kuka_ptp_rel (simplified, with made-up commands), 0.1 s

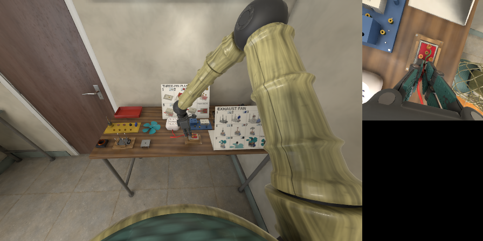R joints 127 4 22 103 129 45 148, 718 -110 74, -2 -24 -97, -100 5 1, 11. Torso joints 702. Camera 134 -9 709, 75 -7 -66, -9 -100 0

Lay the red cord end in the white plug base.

PTP_REL {A1 -0.15, A2 0.00, A3 -0.09, A4 -0.02, A5 -0.09, A6 -0.16, A7 0.04}
GRIP(0.4)
